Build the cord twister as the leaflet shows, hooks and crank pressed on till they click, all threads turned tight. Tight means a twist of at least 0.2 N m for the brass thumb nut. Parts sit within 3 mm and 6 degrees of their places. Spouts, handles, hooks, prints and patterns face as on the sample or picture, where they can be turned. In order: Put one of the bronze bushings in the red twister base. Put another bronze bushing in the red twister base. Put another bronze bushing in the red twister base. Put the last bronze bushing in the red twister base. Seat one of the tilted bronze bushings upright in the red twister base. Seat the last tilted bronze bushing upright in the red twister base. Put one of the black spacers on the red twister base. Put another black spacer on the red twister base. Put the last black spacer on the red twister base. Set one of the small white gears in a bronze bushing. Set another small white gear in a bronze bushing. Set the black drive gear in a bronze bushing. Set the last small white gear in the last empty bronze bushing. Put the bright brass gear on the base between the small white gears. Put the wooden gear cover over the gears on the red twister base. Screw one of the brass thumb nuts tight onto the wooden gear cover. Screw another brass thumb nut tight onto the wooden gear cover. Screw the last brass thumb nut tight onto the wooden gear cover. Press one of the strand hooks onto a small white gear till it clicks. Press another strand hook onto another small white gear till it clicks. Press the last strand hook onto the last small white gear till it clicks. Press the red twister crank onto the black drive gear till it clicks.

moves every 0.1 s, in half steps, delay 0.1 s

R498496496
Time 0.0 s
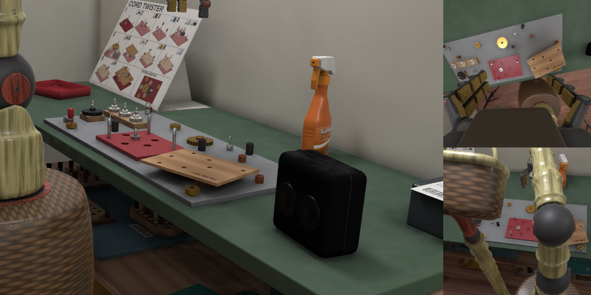C515 R487523619500600501544501410132e417442541

B498502500
B494506500
B489511500
R494496498 B483516500
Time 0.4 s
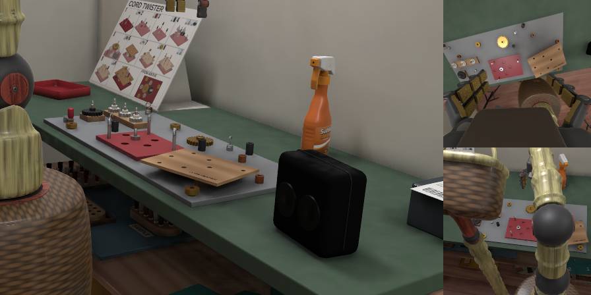C515 R485523620500600501544501410132e416442542

B477521500
B473526500
B469530500
B466532500
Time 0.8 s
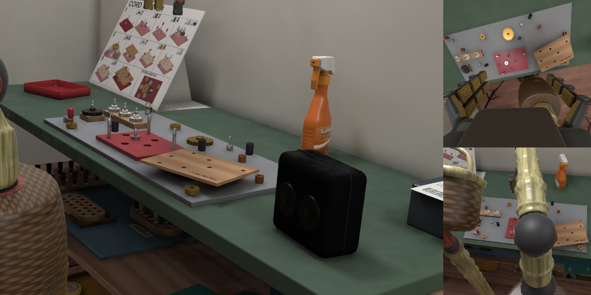C515 R471523624500600501544501410132e403442545

B464534500
B463536500
B463536500
B464535500
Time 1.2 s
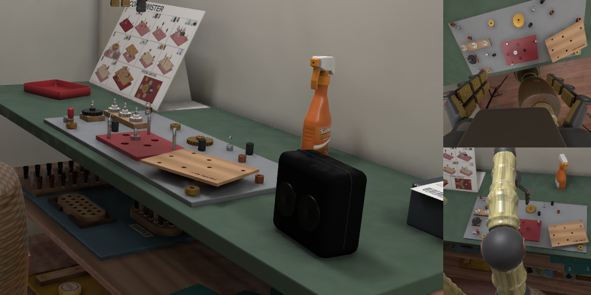C515 R450523631500600501544501410132e383442552

R501498496 B466533500
B468530500
B472527500
B476523500
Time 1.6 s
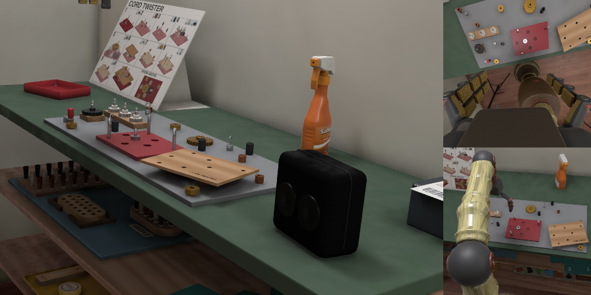C515 R431523637500600500544500410132e364442558

B481518500
B486513500
B492508500
hold
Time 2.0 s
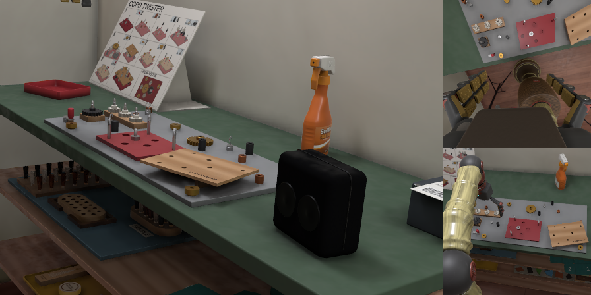C515 R421523640500600501544500410132e353442562

hold
hold
hold
hold
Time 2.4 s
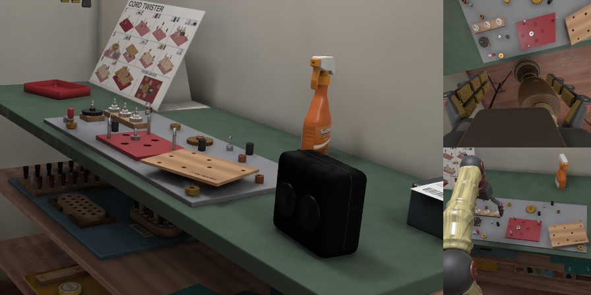C515 R421523640500600501543501410132e352442562

R517506492500494500460
R544518484500488500460
R571532475500482500460
R586540471500478500500
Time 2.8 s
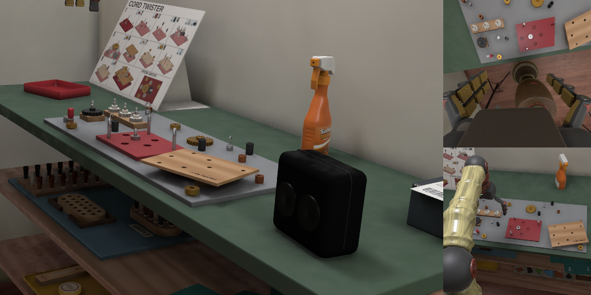C515 R427526638500600500549501413130e354443564

R592542470500476500460
R591540471501474498460
R589540470501474496460
R588540469499474497460
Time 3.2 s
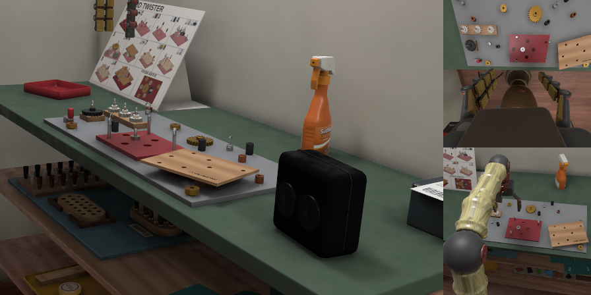C515 R448536633499600501565501424098e365445570

R589540470499474497460
R591542471499474497460
R593542473501474498460
R594540471501474498466
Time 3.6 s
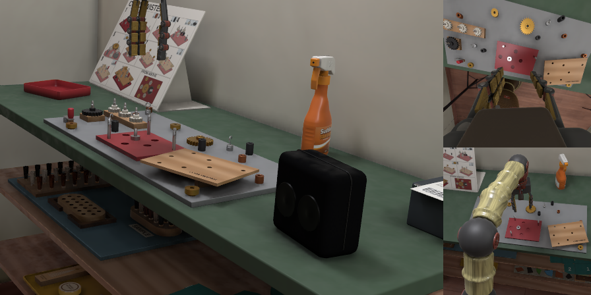C515 R467546627499600500578501438061e379450574

R592540470499474497500
R589540470499474497500
R588540472501474498500
R591540471501474498500
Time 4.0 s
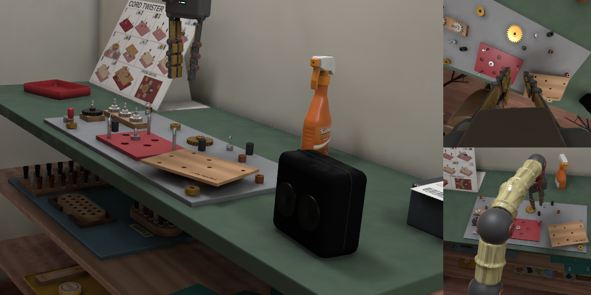C515 R488555621499600500589501454031e394458578

R594540471499474497500
R591542471501474496500
R587544474501474496500
R581546475501476498500
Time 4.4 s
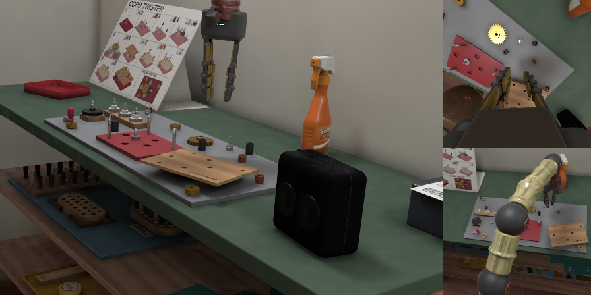C515 R508565616499600500596501472031e411469579

R566552479501478498500
R552560484499482497500
R533562490499490497500
R517560497
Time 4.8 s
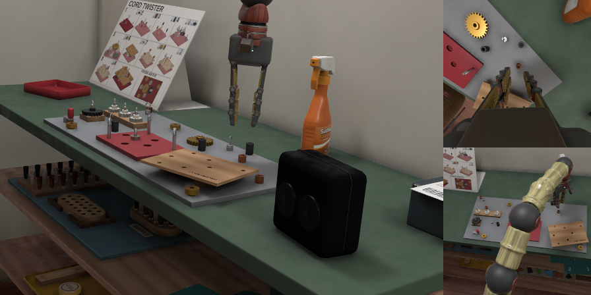C515 R522578611499600500599501487031e424482579

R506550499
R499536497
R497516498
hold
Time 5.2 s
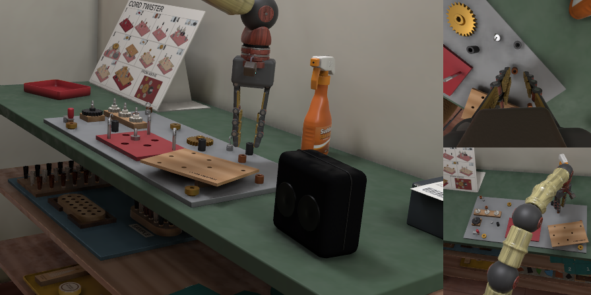C515 R524588611499600500599501487031e428487580

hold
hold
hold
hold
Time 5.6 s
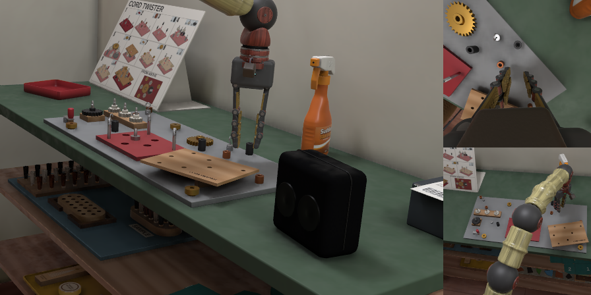C515 R524588611500600500599500487031e428487580

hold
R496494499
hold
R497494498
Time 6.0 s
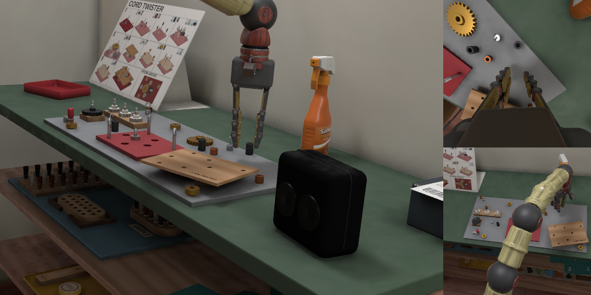C515 R523588611500600500599500487031e428487580

hold
hold
R487482506501490498500
R473470516501478498500
R447472532500452500500
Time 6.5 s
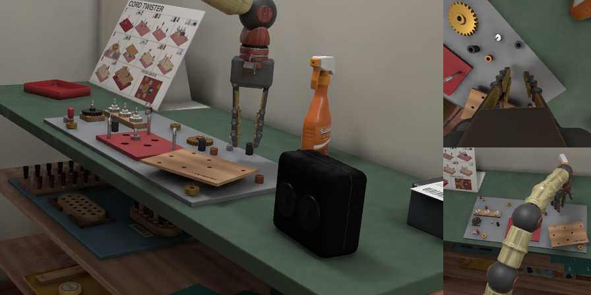C515 R523587611500600500600500490031e427486580

R427490548500430500500
R427510548500428500500
R440524540500438500500
R464532522501464503500
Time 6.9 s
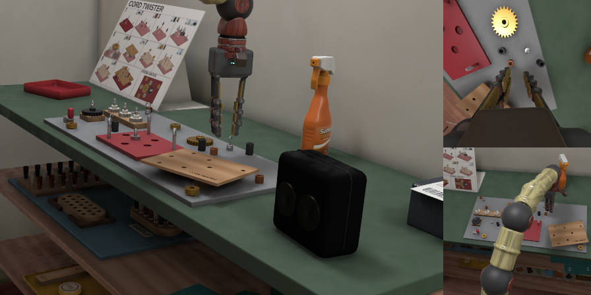C515 R510585620501600500594499534031e418478583

R487528506501488503500
R499516497
hold
hold
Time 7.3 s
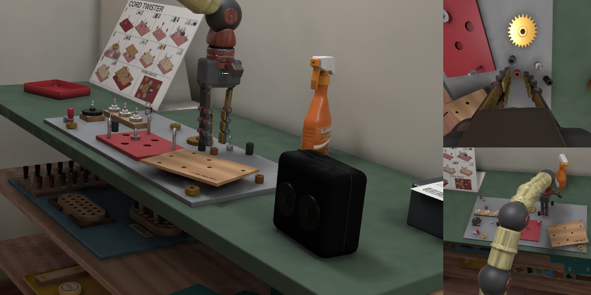C515 R506592624500600500587500549031e417479585

hold
R497498498
hold
R499504497
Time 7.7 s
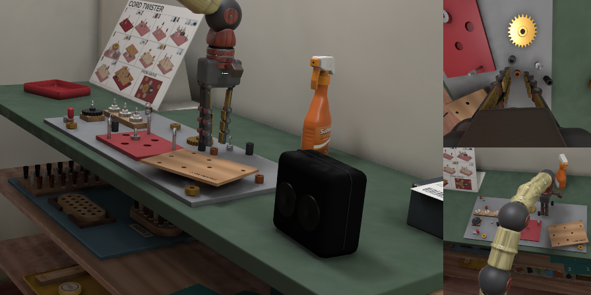C515 R505591624500600500588500548031e417479585

R499512497
R498518496
R498516496
R498510496501500498477
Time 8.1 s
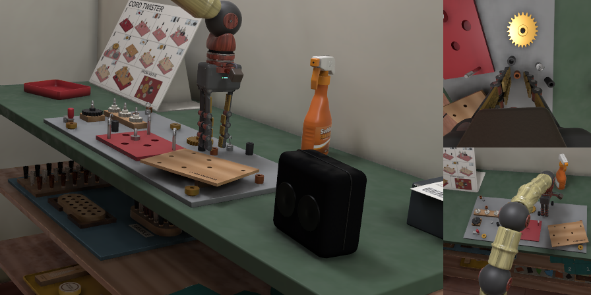C515 R505594624500600500588500548031e418480585

R498504496
R498500496
hold
hold
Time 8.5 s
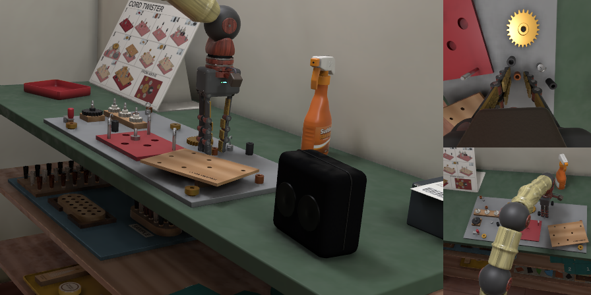C515 R505596623500600501588499548030e418480585

hold
hold
hold
hold
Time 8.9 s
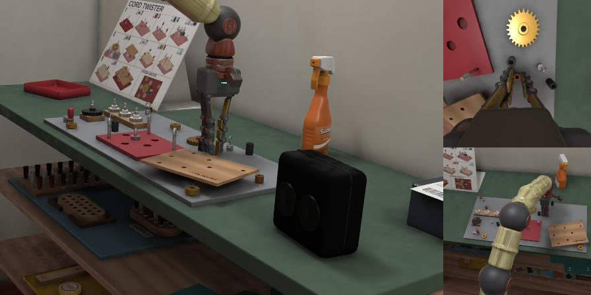C515 R505596623500600501588500548017e418480585

hold
hold
hold
hold
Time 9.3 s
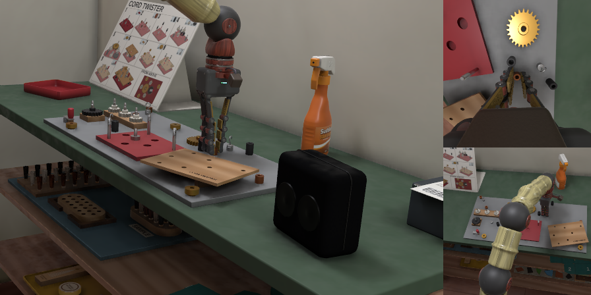C515 R505596623500600501588500548016e418480585

R499480497
R498462496
R495440497
R487426498
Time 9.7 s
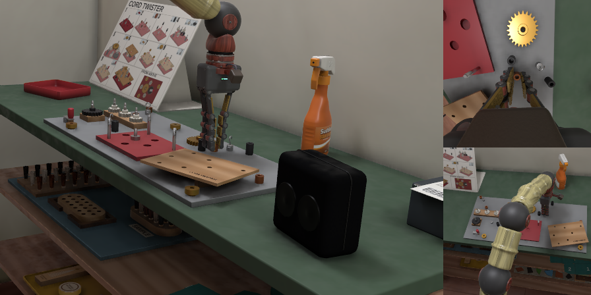C515 R506593623500600501588499548016e417479585

R468422498
R443434499
R422456499
R409476500499500502500
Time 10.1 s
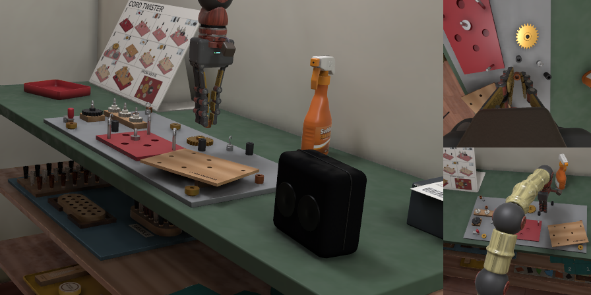C515 R499578623501600501588499548016e408470582

R403492498
R405500499
R416516497
R427532497
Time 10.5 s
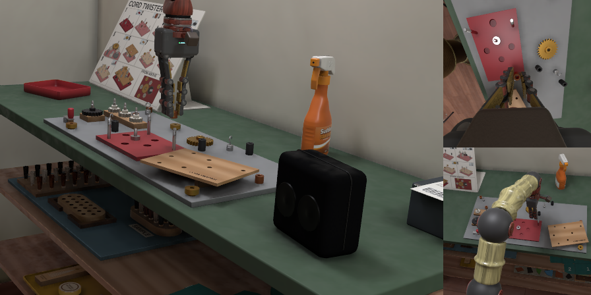C515 R478576623501600500588499548016e394460579

R450546496
R469552496
R487546498
R494534498
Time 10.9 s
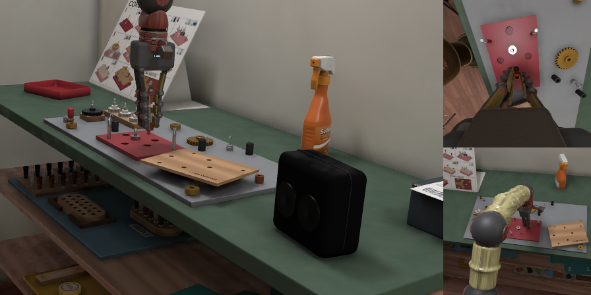C515 R467586623500600500588500548016e390460580

R498514496
hold
hold
hold
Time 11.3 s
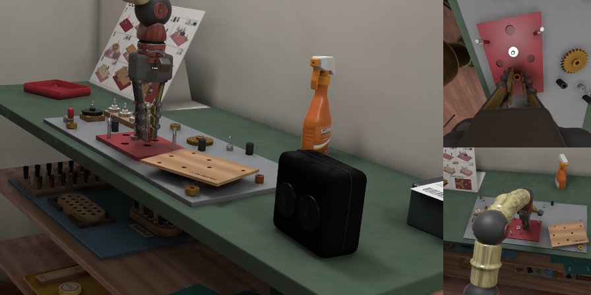C515 R466591623500600500588500548016e392461581

R499498497
R501502498
R501506498
R499508497
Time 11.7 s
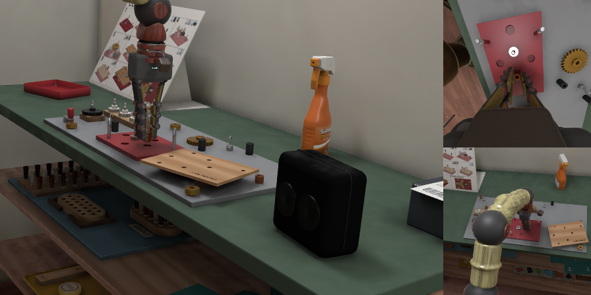C515 R466591623500600500588500548016e392461581

R498508496
R498506496
R499506497
R499508497
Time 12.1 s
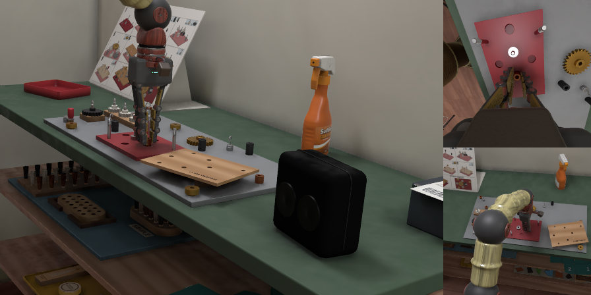C515 R467594623500600500588500548016e393462581

R499510497
hold
hold
R498500496500500500511
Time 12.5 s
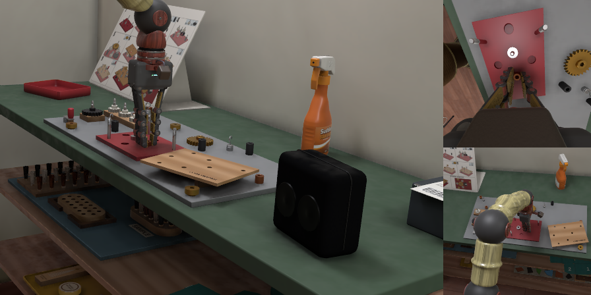C515 R467595624500600500588500548016e394463582

hold
hold
hold
R499498497
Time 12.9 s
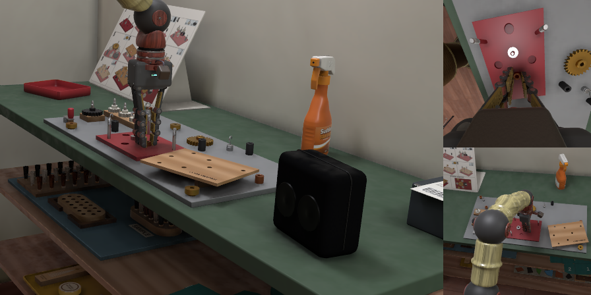C515 R467595624500600501588499548020e394462582

R499498497500500500493
hold
hold
hold
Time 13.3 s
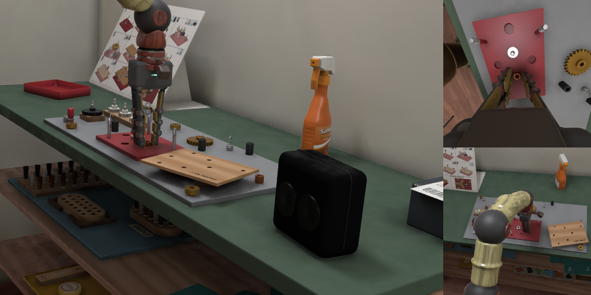C515 R467595624500600501588500548024e394463582

R499474497500500500505
R497448501
R497424512
R492420526500504500513
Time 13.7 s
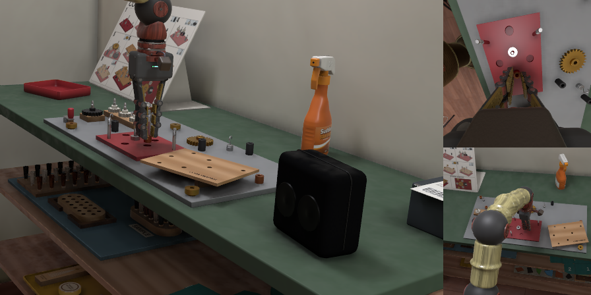C515 R466588624500600500588500548020e391461580

R491432554500524500500
R484456578500546500500
R481480593500560500500
R479494597500564500500
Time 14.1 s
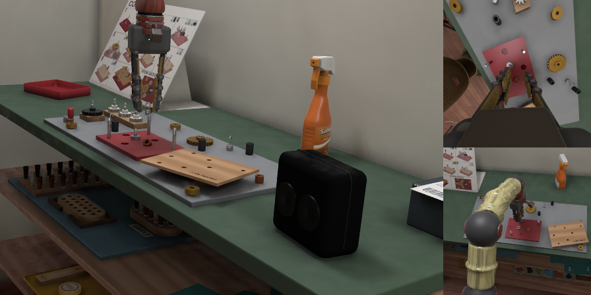C515 R464576638501600500596499526031e387458583

R479498597500566500500
R479496597503566499500
R478496595503566499500
R478496595503566499500
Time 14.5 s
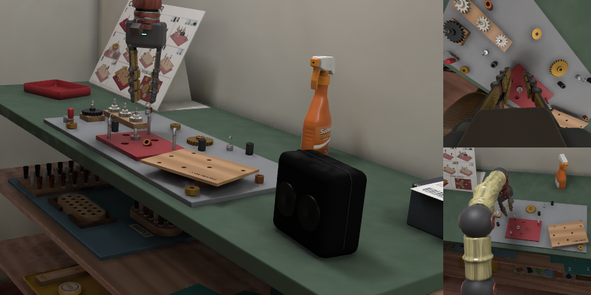C515 R460576660501600500597499477031e388462594

R478496598503566499500
R478498598502566501500
R479500597500566500500
R479502594501566498500
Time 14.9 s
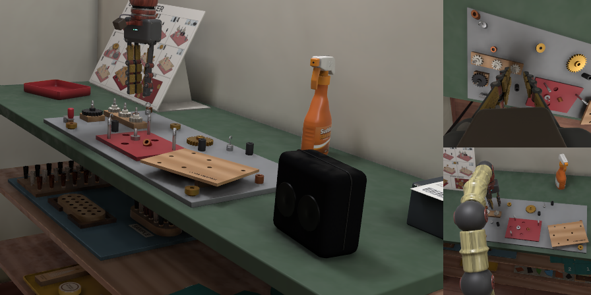C515 R455576682500600499575500434031e390469606

R481514583503562499500
R484532568503554499500
R489548546503534499500
R492556526
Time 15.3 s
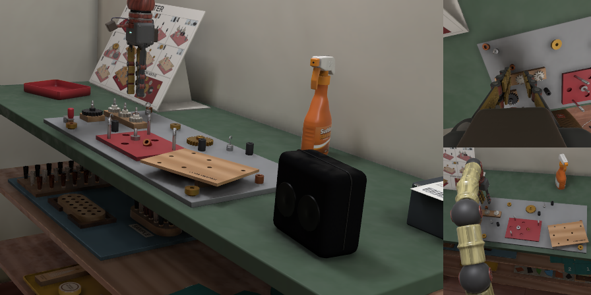C515 R451581700500600499541499409031e391479618

R496548509
R497534501
R498516496
hold
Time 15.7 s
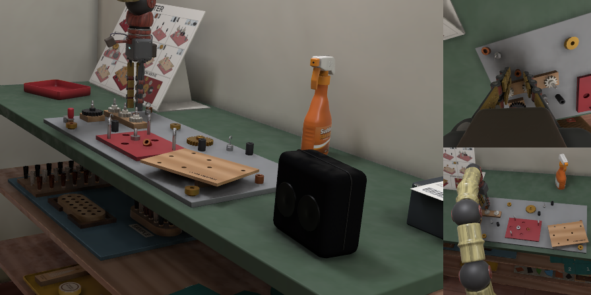C515 R451591703500600500538500408031e393484622

hold
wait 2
R501496496
hold
hold
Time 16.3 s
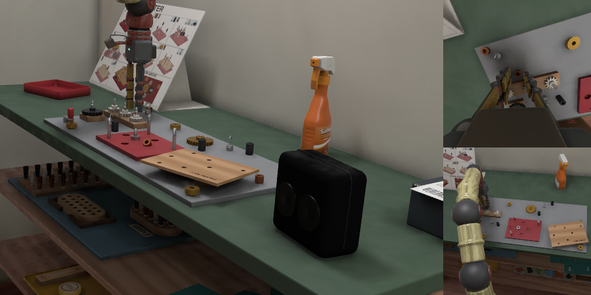C515 R451592703500600500539500408031e393484622

hold
R499506494
R497514493
R497516493
R498510496500500500477
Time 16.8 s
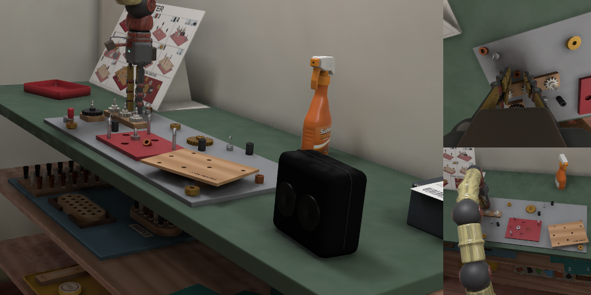C515 R451594702500600500539500408031e393485623

R499506497
hold
hold
R498496496
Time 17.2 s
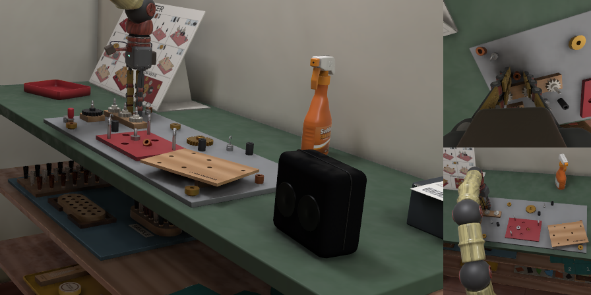C515 R451596702500600500539500408030e393486623

R498496496
hold
hold
hold
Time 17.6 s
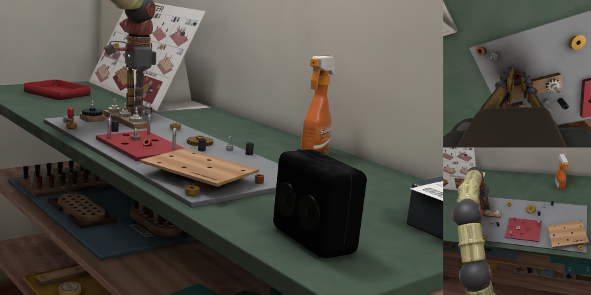C515 R451596702500600500539500408017e393486623

R499480497
R498462496
R499438494
R499426487
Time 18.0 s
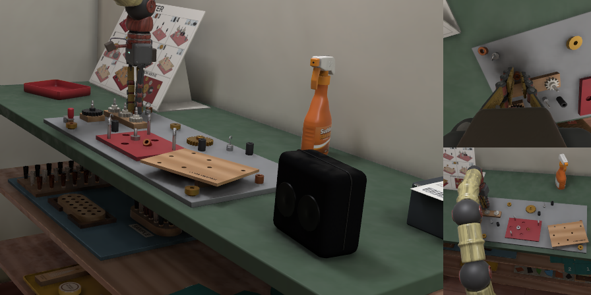C515 R451592702500600500539500408016e393484622

R501422469
R500430450
R499452425
R500472409
